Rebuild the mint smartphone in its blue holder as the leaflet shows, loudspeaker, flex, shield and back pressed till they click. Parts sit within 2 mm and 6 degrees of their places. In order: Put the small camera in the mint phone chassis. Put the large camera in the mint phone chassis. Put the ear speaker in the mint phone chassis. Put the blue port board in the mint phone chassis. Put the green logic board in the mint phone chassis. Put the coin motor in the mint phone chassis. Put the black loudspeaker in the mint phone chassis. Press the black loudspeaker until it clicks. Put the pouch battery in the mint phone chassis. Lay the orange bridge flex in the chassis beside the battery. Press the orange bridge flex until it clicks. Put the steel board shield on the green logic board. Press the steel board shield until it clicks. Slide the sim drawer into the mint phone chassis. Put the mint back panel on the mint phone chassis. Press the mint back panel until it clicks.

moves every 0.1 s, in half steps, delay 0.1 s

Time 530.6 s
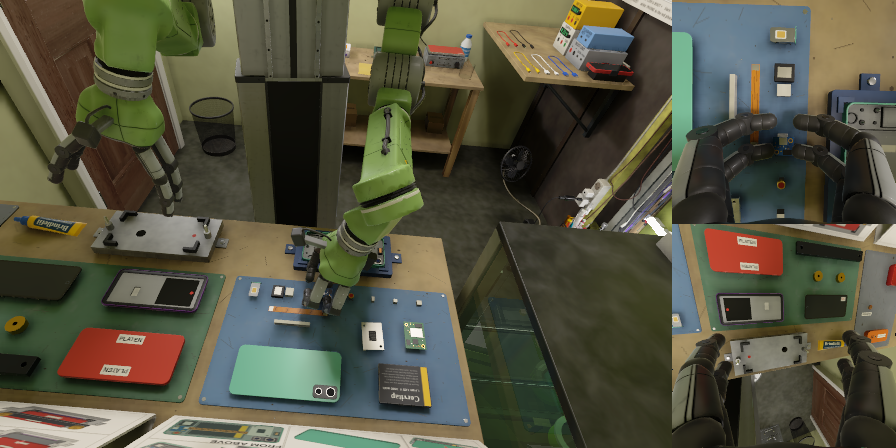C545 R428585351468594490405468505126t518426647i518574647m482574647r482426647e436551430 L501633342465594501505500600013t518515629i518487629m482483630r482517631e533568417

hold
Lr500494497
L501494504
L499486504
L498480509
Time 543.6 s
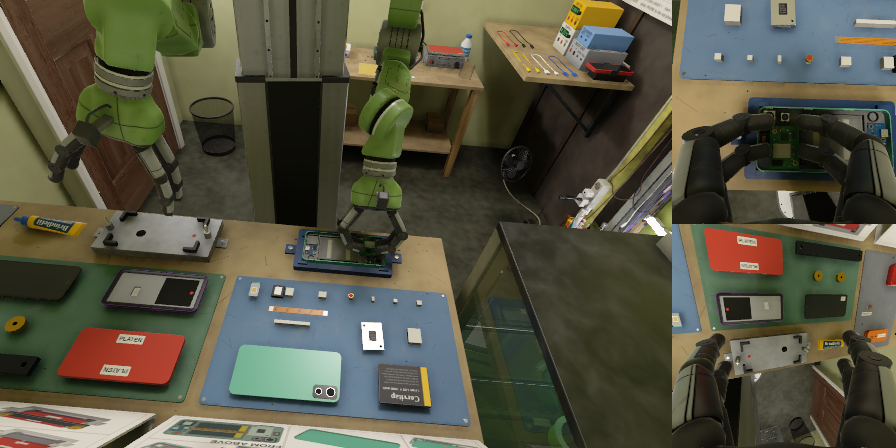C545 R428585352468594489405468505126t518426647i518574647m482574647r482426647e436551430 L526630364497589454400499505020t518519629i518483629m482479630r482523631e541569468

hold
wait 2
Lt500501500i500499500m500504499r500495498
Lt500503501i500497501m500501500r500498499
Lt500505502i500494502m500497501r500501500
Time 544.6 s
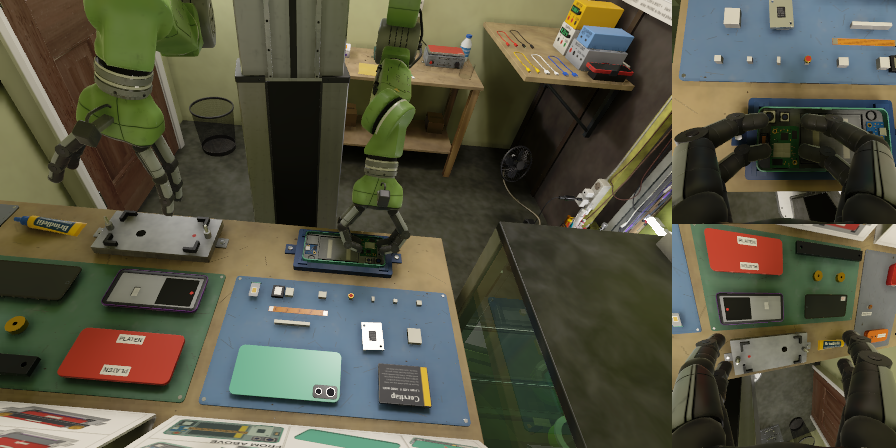C545 R428585352468594489405468505126t518426647i518574647m482574647r482426647e436551430 L526630364496587452400498506033t518524631i518476631m482478630r482525631e540569470

Lm500495502
L500496500m500495502
L500484500m500495502
L500480500m500496502
Lm500499500
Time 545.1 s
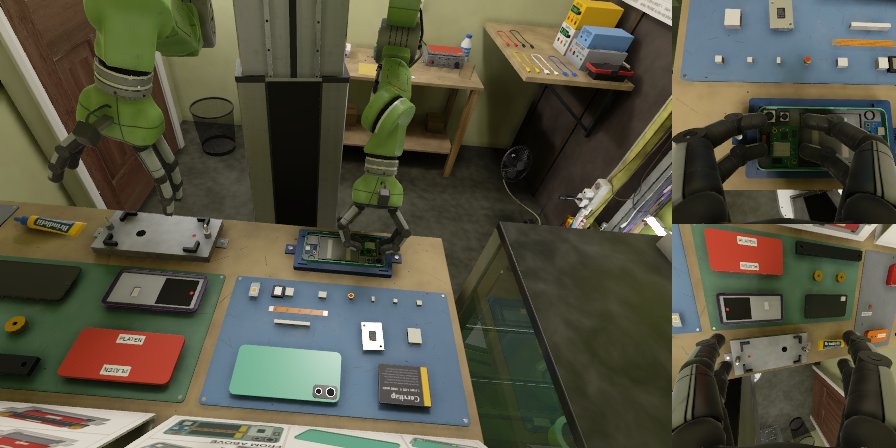C545 R428585352468594490405468505126t518426647i518574647m482574647r482426647e436551430 L526628364496587452400498506034t518525631i518475631m482473631r482525631e540568470

Lm500502499
Lm500503499
hold
Re500498500 L496494489t500494500i500506500m500505500r500494500e500512488
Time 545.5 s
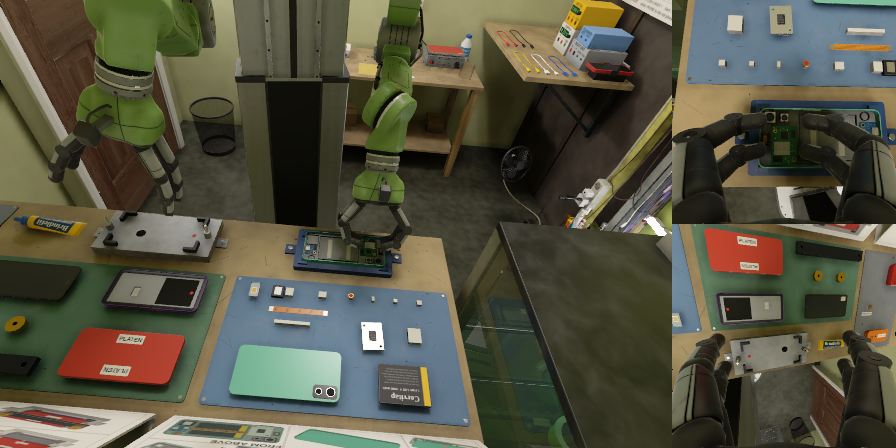C545 R428585352468594490405468505126t518426647i518574647m482574647r482426647e436551430 L526627364495587452400498506034t518525631i518475631m482475631r482525631e540568470

L490482467t500490500i500510500m500510500r500490500
L481478441t500500499i500502499m500502499r500498499
L472486418500498498500t500499498i500504497m500505497r500496497
L468496406t500499500i500504500m500504500r500496500
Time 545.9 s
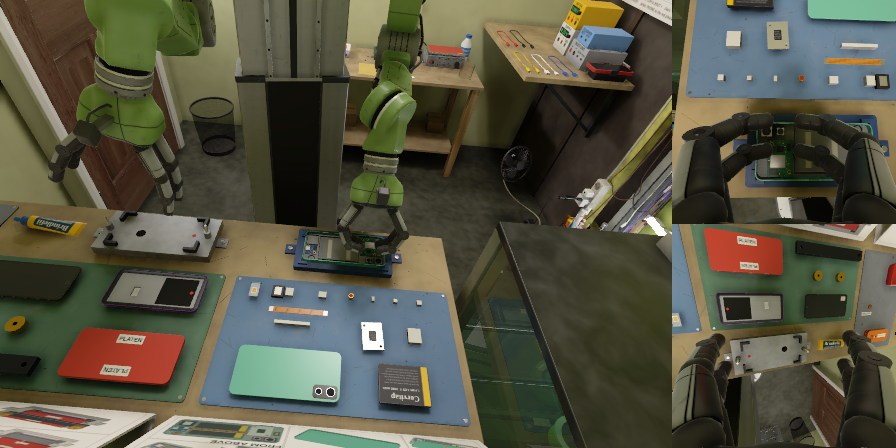C545 R428585352468594489405468505126t518426647i518574647m482574647r482426647e436551430 L523624356496587451400498506023t518520630i518481630m482481630r482519630e539573458

L469504410i500504501m500504501r500496501
L474512428500500500500t500496501m500503502
L483522450t500499500i500501500m500501500r500499500
L491520473500500498500t500497499i500505498m500505498r500495498
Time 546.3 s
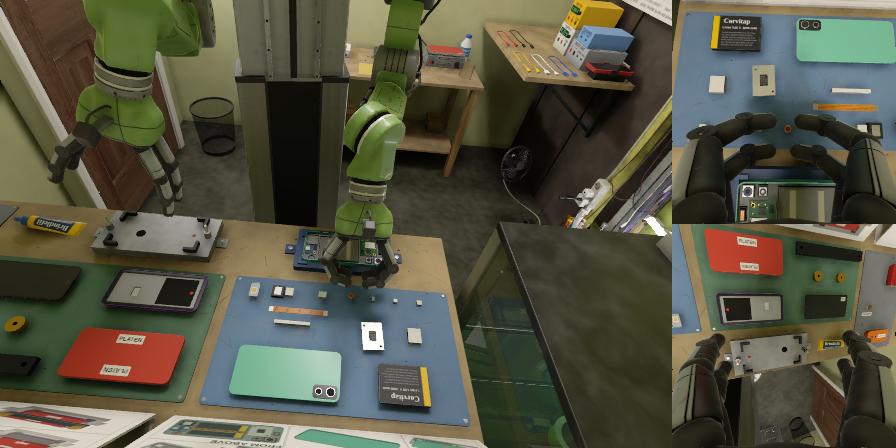C545 R428585351468594490405468505126t518426647i518574647m482574647r482426647e436551430 L517626338497588452400500505015t518516631i518485630m482485631r482515630e536576442

L496510491t500501500i500501500m500501500r500499500
L500502500t500498499i500503499m500504499r500497499
Lt500499500i500498501m500498501r500502501
hold
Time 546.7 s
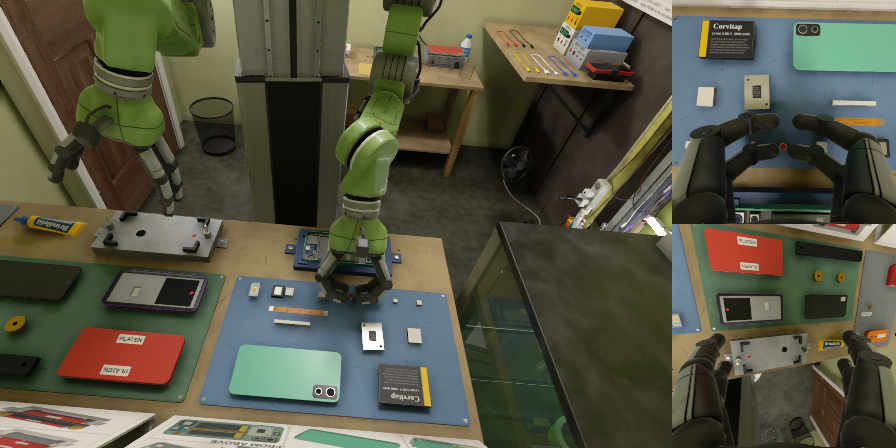C545 R428585351468594490405468505126t518426647i518574647m482574647r482426647e436551430 L516628335498588452400500505011t518515630i518488630m482488630r482512630e536576440

Lm500498501
L500500502
L500512502500500502500
L501522504
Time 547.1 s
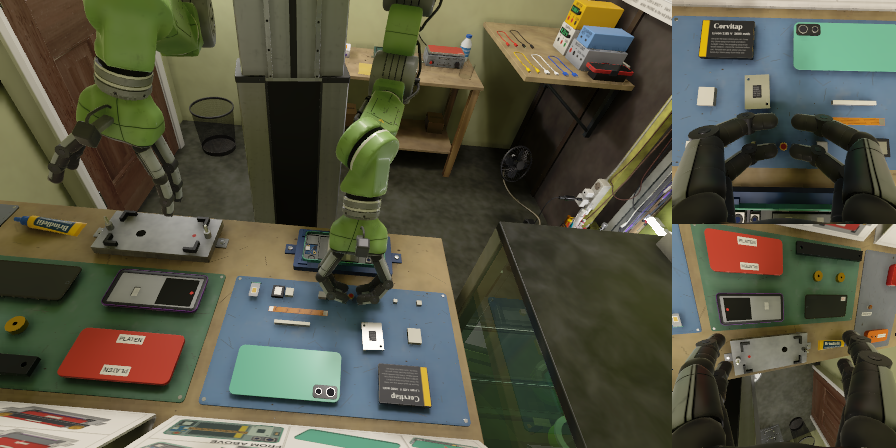C545 R428585351468594490405468505126t518426647i518574647m482574647r482426647e436551430 L516628335498587452400500505013t518514630i518486630m482486631r482514630e536576440

L501518504
L500506502500498500500
hold
L500498500500500500500
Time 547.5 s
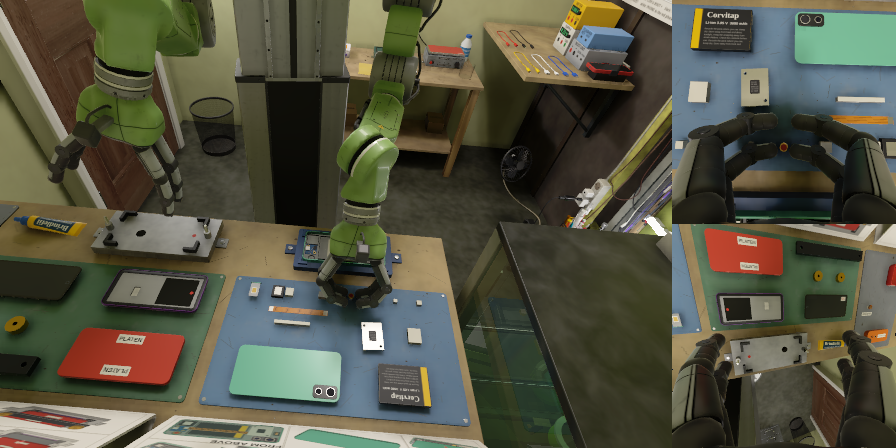C545 R428585351468594490405468505126t518426647i518574647m482574647r482426647e436551430 L516632336497588452400499505013t518514630i518486630m482486631r482514630e536577441

hold
L500500502
Lt500497500i500502500m500503500r500497500
Lt500495500i500505500m500505500r500495500
Lm500505500
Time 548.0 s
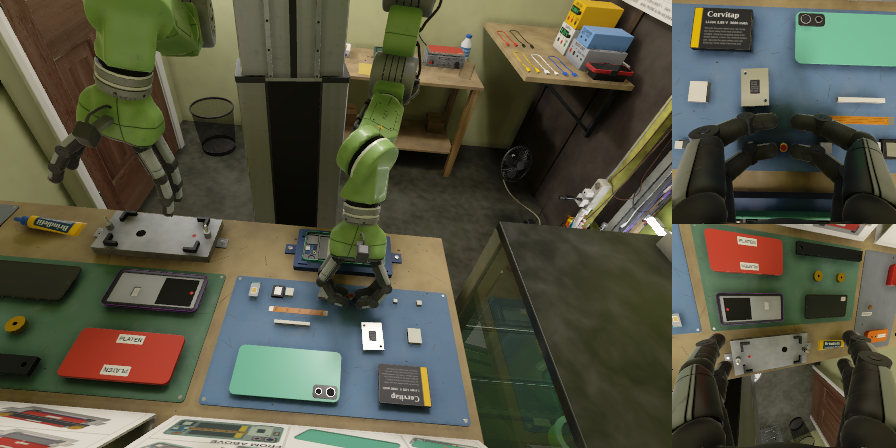C545 R428585351468594490405468505126t518426647i518574647m482574647r482426647e436551430 L516632336497588452400499505008t518512630i518488630m482488631r482512631e536577441

Lt500496500i500505500m500505500r500495500
Lt500497500i500505500m500501499r500499500
Lt500497500i500505500m500500499r500500499
L500498502t500496500i500504500r500500499
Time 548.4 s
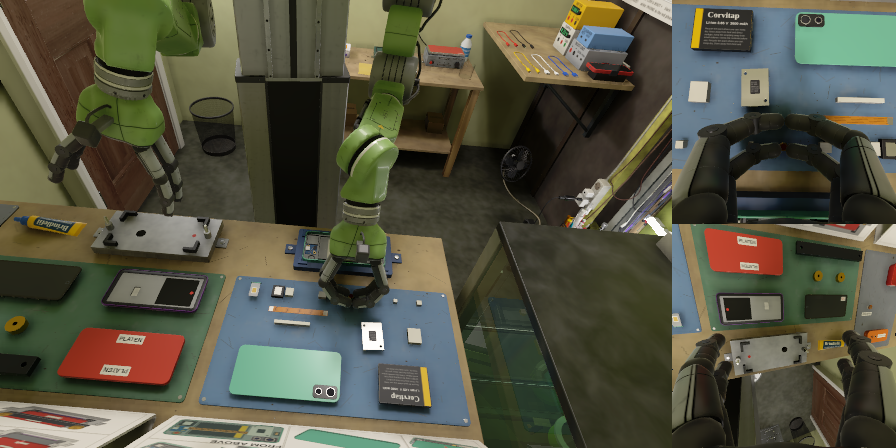C545 R428585352468594490405468505126t518426647i518574647m482574647r482426647e436551430 L516632336497588452400499505000t518507630i518493631m482490631r482511631e536577441

L498490502t500500499i500502499m500503499r500497499
L496482503i500502497m500505498r500495498
L492478510
L486480515t500499499i500502498m500504498r500496498
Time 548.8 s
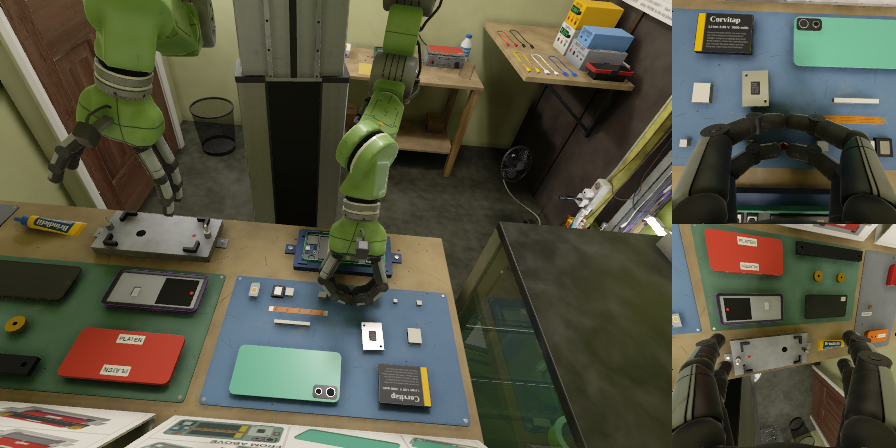C545 R428585351468594490405468505126t518426647i518574647m482574647r482426647e436551430 L515629337497588452400500505000t518508630i518494630m482490631r482510631e536576441

L490488512
hold
hold
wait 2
L485494517
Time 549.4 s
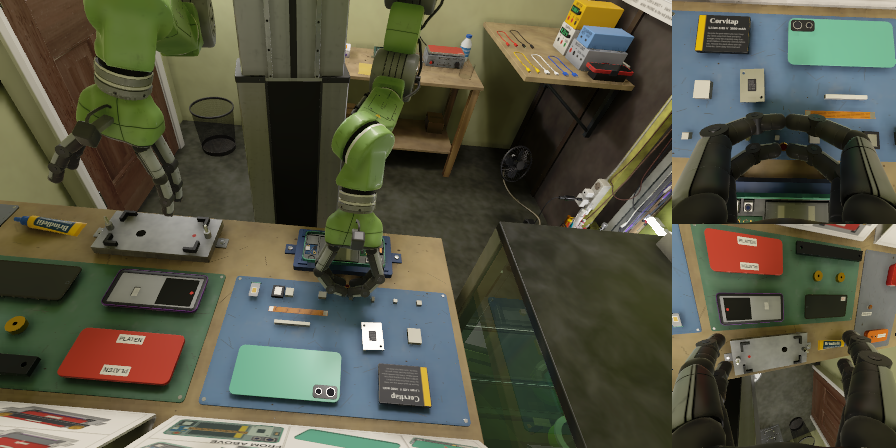C545 R428585351468594490405468505126t518426647i518574647m482574647r482426647e436551430 L514627338497588452400500505000t518508630i518494629m482490631r482510631e537576442

L470488534
L454490549
L448496559
L448500559
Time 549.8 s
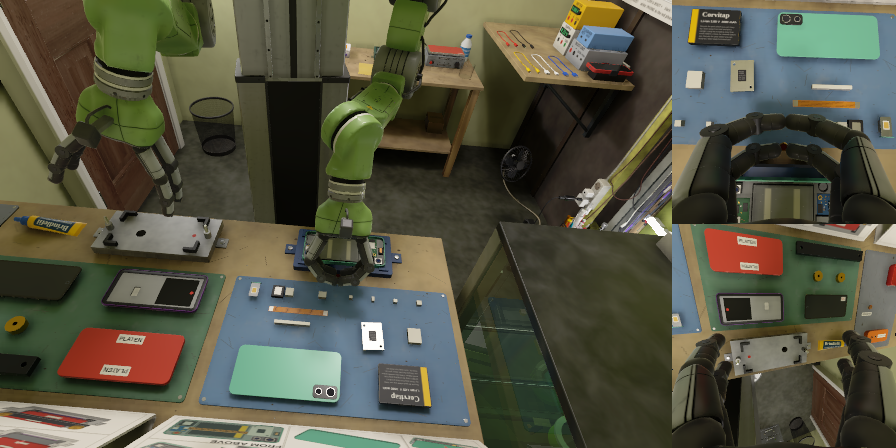C545 R428585351468594490405468505126t518426647i518574647m482574647r482426647e436551430 L507626345497588452400500505000t518508630i518494629m482490631r482510631e540574447

L455504551
L464510537502502502500
L476516525
L488512514502500500500
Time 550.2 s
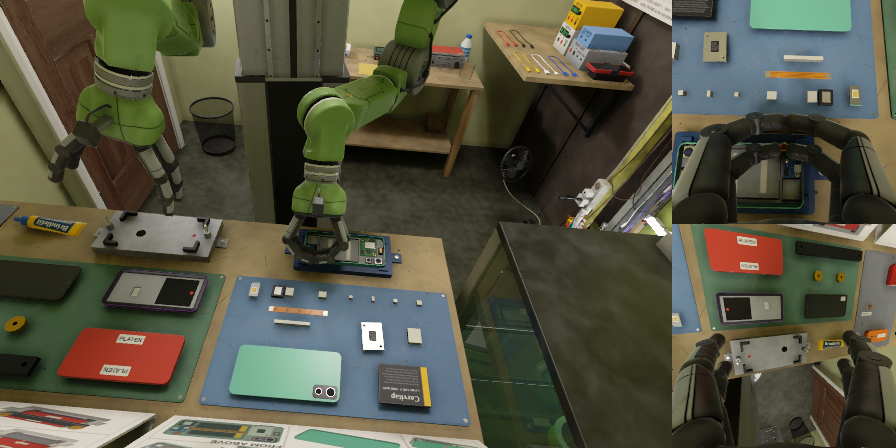C545 R428585352468594490405468505126t518426647i518574647m482574647r482426647e436551430 L498627355497588452400500505000t518508630i518494629m482490631r482510631e543574449

hold
hold
L500498500
hold
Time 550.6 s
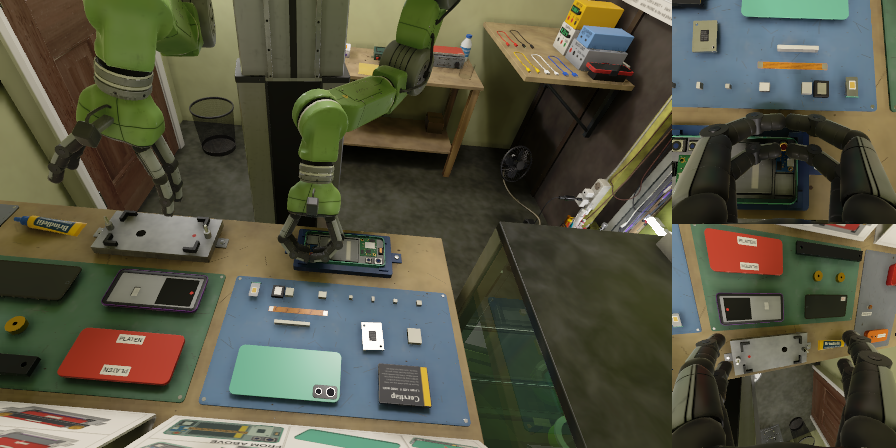C545 R428585352468594490405468505126t518426647i518574647m482574647r482426647e436551430 L497628356498588453400500505000t518508630i518494629m482490631r482510631e543574448

hold
hold
hold
hold
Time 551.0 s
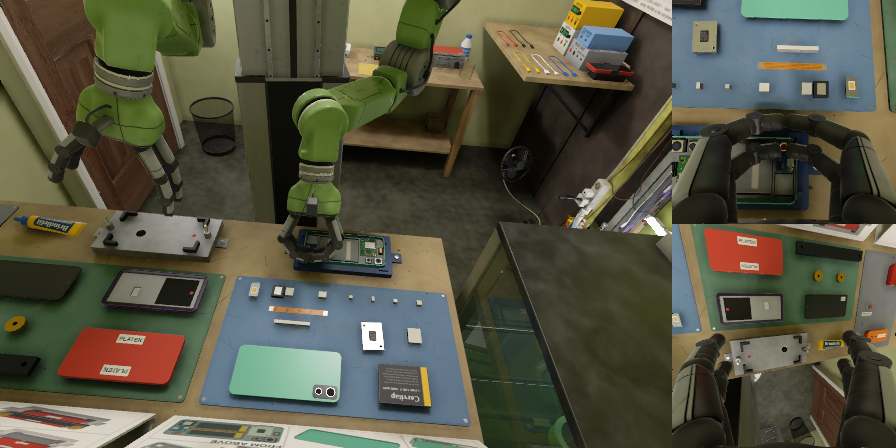C545 R428585352468594490405468505126t518426647i518574647m482574647r482426647e436551430 L497628356498588453400500505000t518508630i518494629m482490631r482510631e543574448

hold
hold
hold
hold
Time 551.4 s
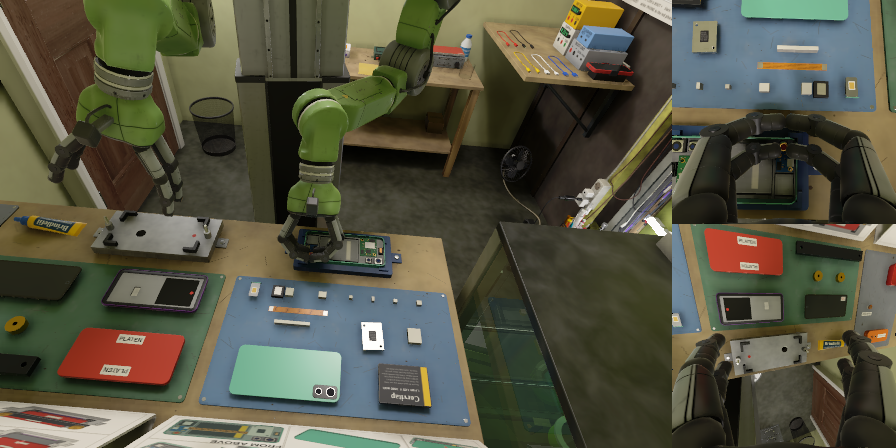C545 R428585352468594490405468505126t518426647i518574647m482574647r482426647e436551430 L497628356498588453400500505000t518508630i518494629m482490631r482510631e543574448

L500504502
L500508502
hold
L500502500
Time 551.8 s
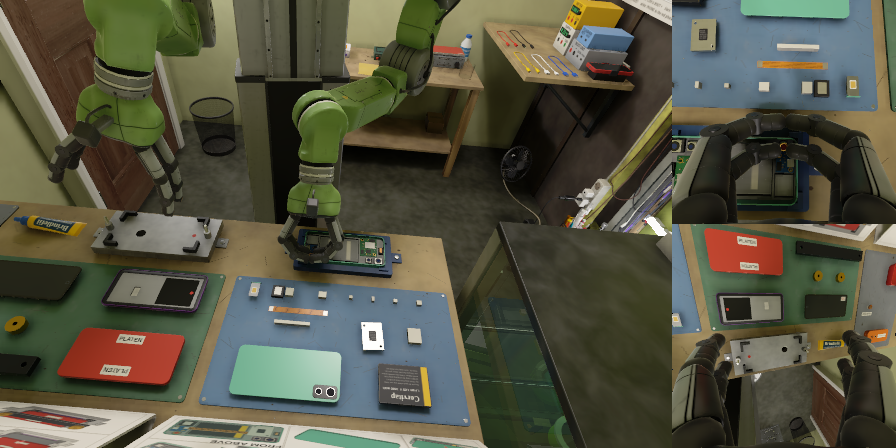C545 R428585352468594490405468505126t518426647i518574647m482574647r482426647e436551430 L497629356498588453400500505000t518508630i518494629m482490631r482510631e543574448

hold
hold
hold
hold
